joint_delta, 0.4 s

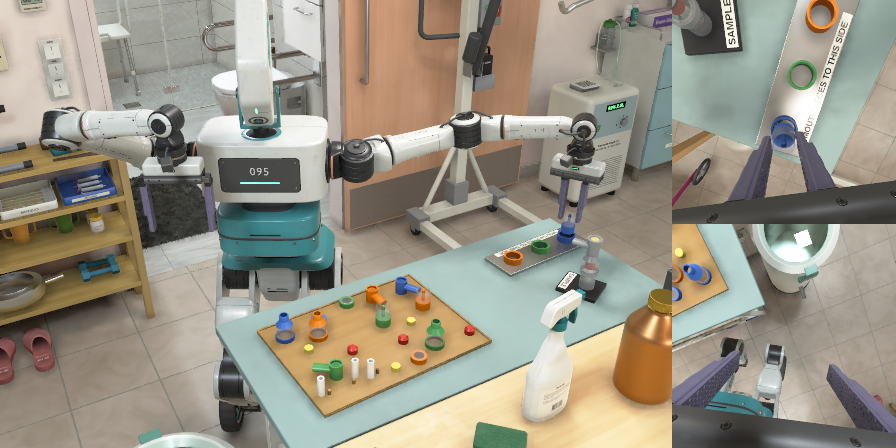R joints 132 44 -94 116 -51 99 -106, 321 -160 226, 0 0 -100, 1 -100 0, 128. L joints 71 114 -71 39 -86 97 -103, 18 823 88, 0 0 -100, -50 -86 0, 35. Torso joints 243. Base. Camera 1713 281 1030, -87 -5 -50, -5 100 -2

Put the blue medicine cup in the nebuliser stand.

L502497498499500498501496 B500500500
